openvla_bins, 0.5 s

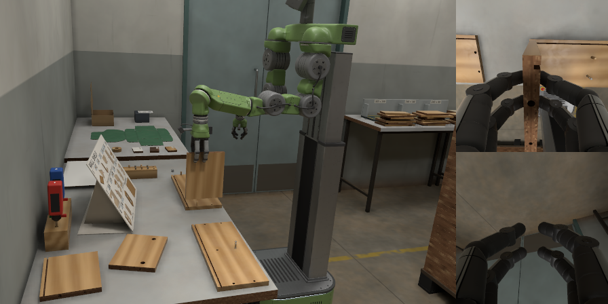R 76 -109 2690, -2 76 65, -100 -6 5, 15, tips 18 -15 147, 18 16 147, -18 15 147, -18 -15 147. L -118 27 1623, -5 96 27, -28 -28 92, 9, tips 19 12 145, 18 -13 145, -18 -13 145, -18 12 145. Base. Camera 704, 6 -96 -28

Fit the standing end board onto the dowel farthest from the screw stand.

128 128 128 128 128 128 30 128 128 128 128 128 128 128 128 128 128 128 128 128 133 128 128 129 128 0 128 128 128 128 128 128 128 128 128 128 128 128 128 128 128
